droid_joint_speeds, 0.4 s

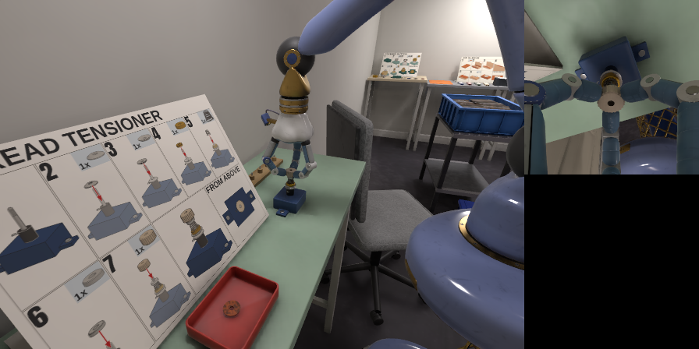R joints 38 21 24 110 -11 51 154, 460 -128 82, 0 0 -100, -95 -32 0, 21, tips 0 -19 132, 16 9 132, -16 8 133. Torso joints 507. Base. Camera 438 436 357, 14 -89 -44, -99 -15 -1

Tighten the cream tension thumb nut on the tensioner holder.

[0.13, 0.03, 0.16, 0.01, -0.08, 0.00, -0.54, 0.81, 0.000, -0.012, 0.002, 0.013, 0.007, 0.003, -0.013, 0.008, 0.003, 0.002, 0.000, 0.000, 0.000]
